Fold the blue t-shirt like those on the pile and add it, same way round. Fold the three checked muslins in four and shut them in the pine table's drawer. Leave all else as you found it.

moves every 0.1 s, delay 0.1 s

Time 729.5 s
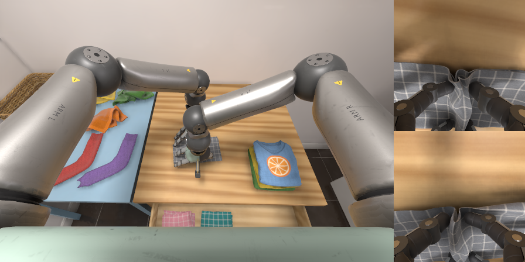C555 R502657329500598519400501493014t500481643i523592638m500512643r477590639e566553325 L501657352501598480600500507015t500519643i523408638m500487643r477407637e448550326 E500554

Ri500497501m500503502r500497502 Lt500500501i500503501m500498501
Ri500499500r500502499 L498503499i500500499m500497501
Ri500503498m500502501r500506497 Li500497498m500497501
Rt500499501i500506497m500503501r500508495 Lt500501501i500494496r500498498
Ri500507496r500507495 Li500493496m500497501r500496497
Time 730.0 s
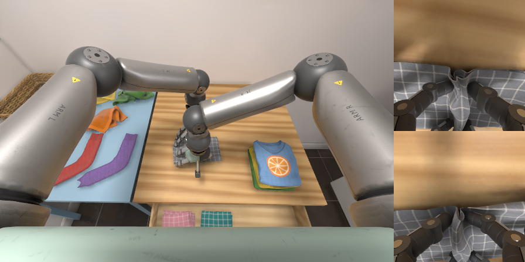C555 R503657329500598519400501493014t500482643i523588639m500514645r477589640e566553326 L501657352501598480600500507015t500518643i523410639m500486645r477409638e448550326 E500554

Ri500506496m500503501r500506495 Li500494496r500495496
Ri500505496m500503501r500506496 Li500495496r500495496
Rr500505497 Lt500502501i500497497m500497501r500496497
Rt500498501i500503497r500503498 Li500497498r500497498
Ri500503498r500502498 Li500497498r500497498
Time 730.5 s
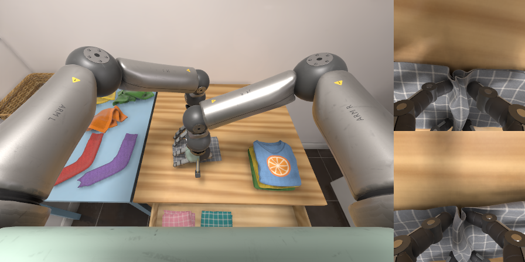C555 R502657329500598519400501493015t500482643i523597634m500515645r477598633e566553326 L501657352501598480600500507016t500518643i523404634m500485645r477403634e448550326 E500554

Rm500503501r500502498
L499502498
Ri500501499 Li500499499
Rr500504496 L499503499
hold
Lr500499499
R500502499t500502501m500498500r500504497 L499502499t500499500m500502500r500501500
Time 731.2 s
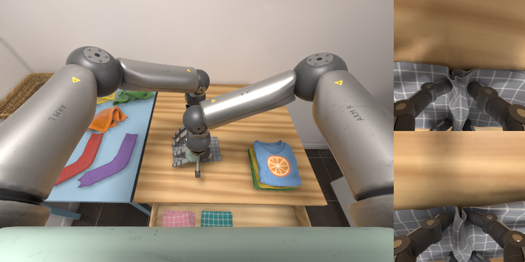C555 R502657329500598519400501493016t500482643i523599632m500516645r477597634e566553326 L501657352501598480600500507017t500519643i523400631m500484645r477400632e448550326 E500554

Rt500505499i500499500m500493498r500501499 Lt500495499i500505504m500507498r500504503
R500501499t500507499i500496503m500490497r500498502 L499501499t500493499i500506505m500510497r500506505
Rt500506498i500495504m500491497r500495504 Li500506505r500506505
Rt500505499i500496503m500494498r500495504 Lt500495499i500507505m500506498r500507505
Rt500505499i500497502m500495499r500495503 L499500498t500496499i500507505m500505499r500507504
Rr500496503 Lt500496499i500507504r500507504
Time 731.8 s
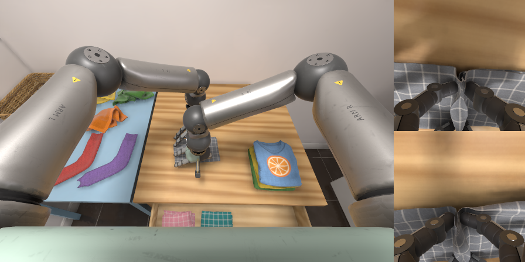C555 R502657329500598519400501493003t500487643i523592638m500508643r477593637e566553325 L501657352501598480600500507004t500513643i523406637m500492643r477407637e449550326 E500554

Ri500498501r500497502 Lt500496499i500507504m500505499r500507504
Rt500505499i500497502m500494498r500496502 Li500506503r500507504
Ri500497502r500498501 Lt500495499i500506503m500505498r500507504
Ri500496502r500498501 Li500506503r500507503
Ri500499501r500496502 L499501499i500505503m500506498
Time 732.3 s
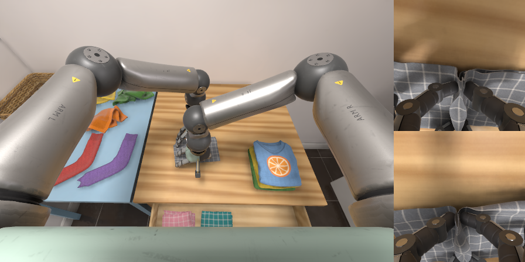C555 R502657329500598519400501493002t500488643i523588641m500508644r477587641e566553325 L501657352501598480600501507003t500513643i523416642m500492644r477418643e448550326 E500554

Ri500499500 Li500504502
Ri500499501r500496502
Ri500501499m500493498r500496502 Lt500495499
L500500499
Rt500506498r500497501 Lt500494498
Li500502501m500507497
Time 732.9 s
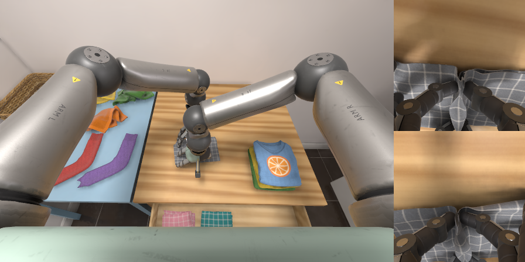C555 R502657329500598519400501493002t500488643i523585643m500508644r477582644e566553325 L501657352500598480600501507002t500512643i523420644m500492644r477423645e449550326 E500554

Rr500498501
Rm500493497r500498501
hold
R500498499 L499498499
R500494499 L499494499
R500490499 L500490499
R500487499 L500487498
R500487498 L500487498
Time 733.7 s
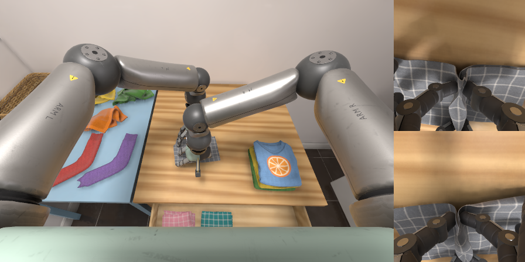C555 R503655329500598519400501493002t500488644i523584643m500507644r477578645e567552325 L501655352500598480600501507002t500511643i523422645m500492644r477423645e448548326 E500554

R500488499e499488500 L500487499
R500489500e496484500 L500488499
R500488499e496483499 L500488499
R499488499e498485499 L500488499
R500488499e500490499 L500488499
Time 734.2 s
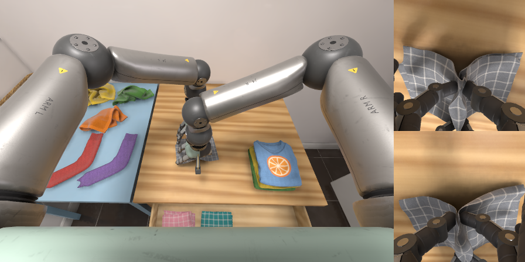C555 R503649329500598519400501493002t500488644i523584643m500507644r477578645e566544325 L501649352501598480600501507002t500511643i523422645m500492644r477423645e446544326 E500554

R500490499e502495500 L500490499
hold
L500499499
hold
hold
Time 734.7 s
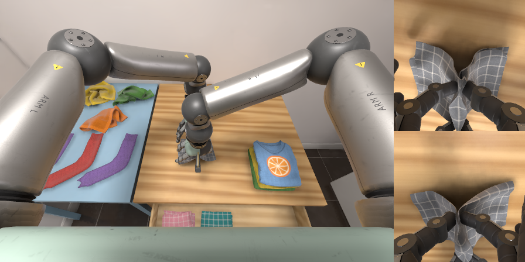C555 R503645329500598519400501493002t500488644i523584643m500507644r477578645e566542325 L501645352501598480600501507002t500511643i523422645m500492644r477423645e446542326 E500554

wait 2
Lt500500501i500501500m500504499r500502501
Lt500494498i500499499m500505497r500503501
Li500506502m500505498r500506502
Lt500493498r500506502
Lt500493498i500506502r500506502
Li500506502r500506502
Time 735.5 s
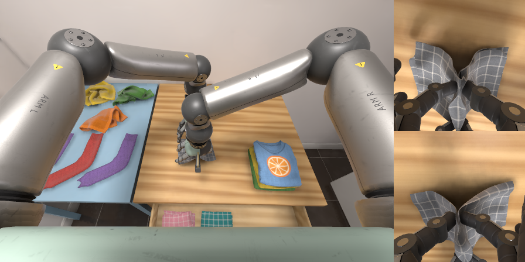C555 R503645329500598519400501493002t500488644i523584643m500507644r477578645e566542325 L501645352501598480600501507002t500511644i523425646m500492644r477427646e446542325 E500554

Lt500492497i500506502r500506502
Li500506502r500506502
Lt500492497i500506502m500505498r500506502
Li500506502r500506502
Li500506502r500506501
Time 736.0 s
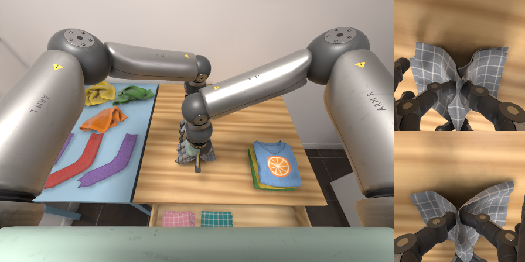C555 R503645329500598519400501493002t500488644i523584643m500507644r477578645e566542325 L501645352501598480600501507001t500509644i523434649m500490645r477436649e446542325 E500554

Li500506501r500506501
Rt500505500i500502499m500495498 Li500506501m500505498r500506501
Rt500507498r500498500 Li500506501r500506501
Rr500494502 Li500506501r500506501
Rt500508497i500494503r500494502 Li500506501r500506501
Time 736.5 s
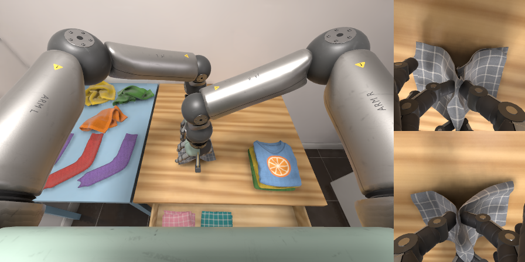C555 R503645329500598519400501493002t500489644i523584643m500508644r477578645e566542325 L501645352501598480600501507001t500508644i523442651m500489645r477443651e446542325 E500554

Ri500494503m500495498r500494502 Li500506501r500506501
Rt500508497i500494503r500494502 Li500506501r500506501
Ri500494503r500494502 Li500506501r500506501
Rt500508497i500494503r500494502 Li500506501r500506500
Ri500494503m500495498r500494502 Li500506500r500506500
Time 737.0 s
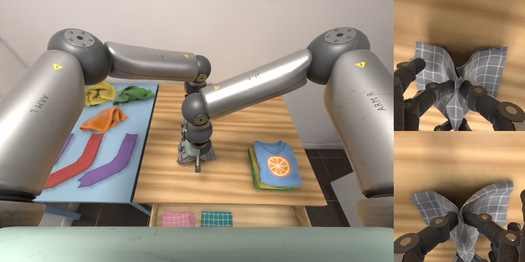C555 R503645329500598519400501493001t500491644i523578646m500510645r477568648e566542325 L501645352501598480600501507001t500508644i523451653m500489645r477453652e446542325 E500554

Ri500494503r500494502 Li500505500r500506500
Ri500494502r500494502 Li500504500r500505500
Ri500494502r500494501 Li500504500r500504500
Ri500494502m500494498r500494501
R500498499i500494502r500494501 L499498499r500502500
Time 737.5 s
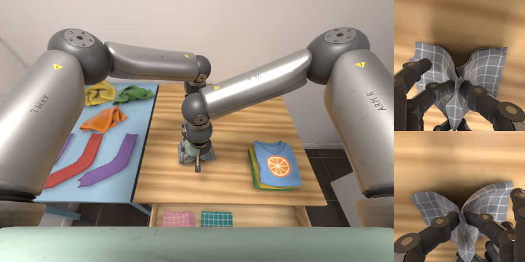C555 R503645329500598519400501493001t500492644i523568650m500511645r477560651e566542325 L501645352501598480600501507001t500508644i523458653m500489645r477461652e446542325 E500554

R500491499i500494502r500494501 L499492499i500502500
R500484499500500501500i500495502r500494501 L500485499
R500481498i500496501r500494501 L500481499501499500500r500501499
R500481498i500498500r500494501e502482496 L500481500
R500482499500498500500i500501500r500494501e501477495 L499481500500498500500r500501499
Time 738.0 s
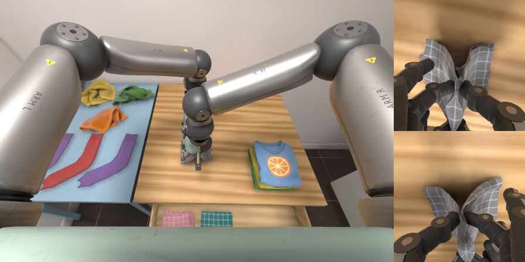C555 R502640329499598519400500493001t500492644i523561653m500511645r477551652e568538324 L501640352501598481600501507001t500508644i523461653m500489645r477463652e445539325 E500554

R501481501500497500500i500499500r500494500e504480495 L498481500500497500500r500502499e498486497
R502481502500495500500i500499500r500495500e509485496 L498482501500494500500r500503499e498483497
R504483503500492500500i500502499r500496500e511489496 L497483502500492500500r500503499
R504483504500491500500i500499500r500496500 L497482503500492500500r500503499
R504484504500491500500 L496484502500491500500r500503499
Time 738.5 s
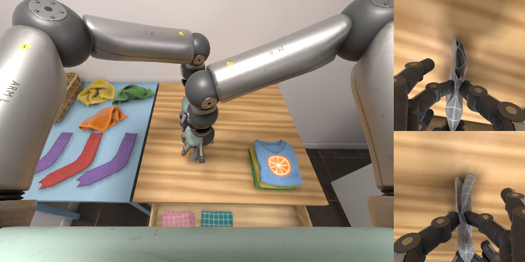C555 R503628330497598519401500485001t500492644i523560653m500511645r477544653e571526322 L500628353503598481599500516001t500508644i523461653m500489645r477466651e442530324 E500554

R504488505500490499500r500497500 L495488502500489499500r500503499
R504493506500489499500i500498500m500494498 L494493502501488499500r500503499
R503496507501488499500i500498500r500498500 L494497502501488499500r500503499
R504497507501488499500i500498500 L495497502501487499500r500503499
R505497507501488498500i500497500 L495497502501487498500
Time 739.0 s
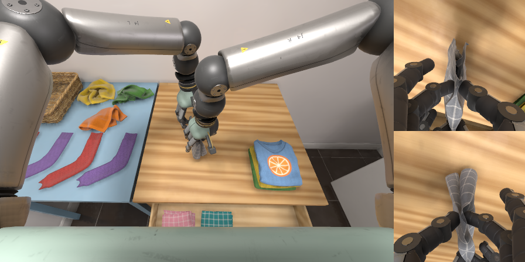C555 R506623333495598518406501467001t500492644i523558653m500511646r477540653e577523320 L498623355507598483594499534001t500507644i523461653m500489645r477470649e435529323 E500554

R505497507501488498500i500496501 L495497502501487498500r500502499
R504497506501488499500 L495497502500487499500r500502499
R504497507501488499500i500497500 L495497502501488499500r500502499
R505497508501488499500i500499500 L495497502501488499500r500502499
R504498508502488498500i500499500e503496498 L495497501501487498500r500502499
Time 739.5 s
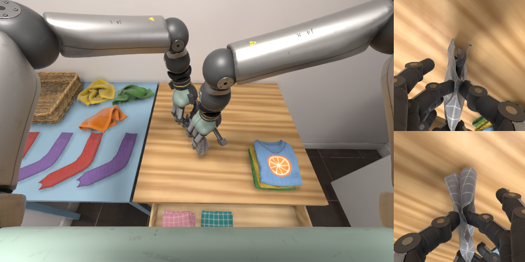C555 R508622338493598518417504444001t500493643i523553654m500512646r477539653e580522319 L495622357514598487582496558001t500507644i523461653m500489645r477473648e427531323 E500554

R503498508502488498500i500498500e502496498 L496498501502487498500
R502498509502488499500i500498500 L496498501502487499500
R503498510502488499500m500494498e506505500 L496498501502488499500
R504498510502488498500i500498500e505505501 L496499501502488498500
R503499509502489498500 L497499501502487498500
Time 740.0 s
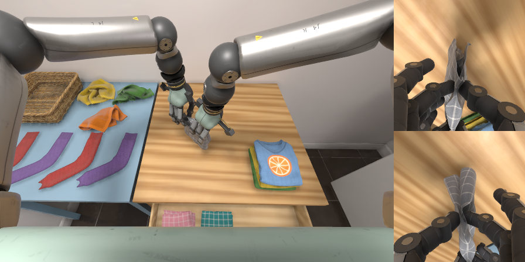C555 R510621343491598519433508427001t500493643i523550654m500512646r477539653e583521318 L493621358519598494565492576001t500507644i523461653m500489645r477475647e419533321 E500554

R503499509502489499500 L496498501502487499500
R503498509502488499500i500498500 L496498501502487499500
R503498509502488498500 L497498501502488499500
R502498509503489498500 L497499500502488499500
R501499509503489499500i500498500 L498499500503487499500
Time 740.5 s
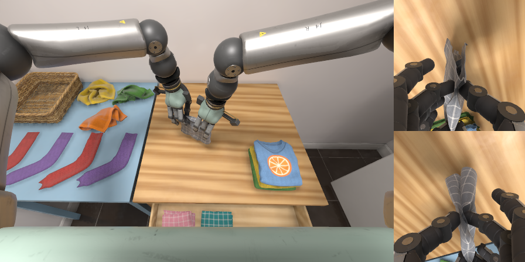C555 R511621348489597520449512415001t500493643i523548654m500512646r477539653e585522317 L491621360522597502546487588001t500507644i523461653m500489645r477475647e413536319 E500554

R502499509503488499500 L498499499503487500500
R502499509503488499500 L498498499503488500500
R501499509503489499500i500499500 L499499499503488500500
R500499509502489499500i500499500 L499499499503487500500
R500499509502488499500 L498499499503487500500
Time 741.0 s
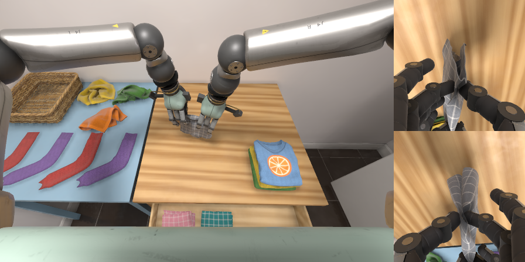C555 R512621354487596523471519406001t500493643i523546654m500512646r477539653e586522317 L490621360521597513522482596001t500507644i523461653m500489645r477475647e410537318 E500554

R501499509503488499500i500499500m500494498e501498499 L498499499503488500500
R502499509503489499500e500498499 L499499499503488500500
R501499508503489499500i500499500 L499499499503488500500
R501499504 L499499499502493500500e501497500
R501499501i500499500
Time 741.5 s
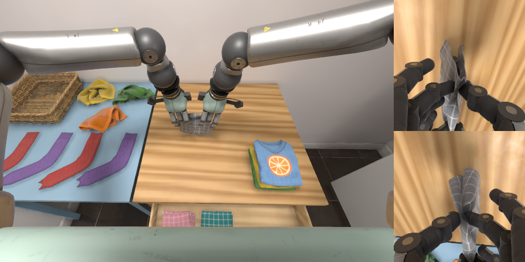C555 R512620360484596524493523403001t500493643i523546654m500512646r477539653e587521316 L489620361517596523498476597001t500507644i523461653m500489645r477475647e409537318 E500554

R501499499500500500500
hold
Ri500499500
hold
hold
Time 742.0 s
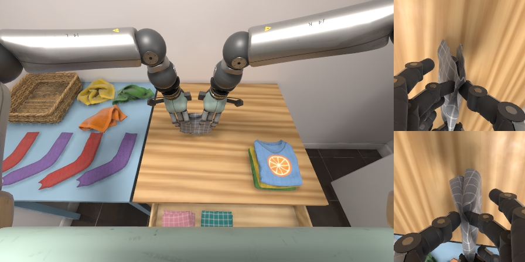C555 R512620360483596524495524403001t500493643i523545654m500512646r477539653e587521316 L489620361517596524497476597001t500507644i523461653m500489645r477475647e409536318 E500554

hold
hold
hold
hold
R499486500498499500500 L499486500498500500500
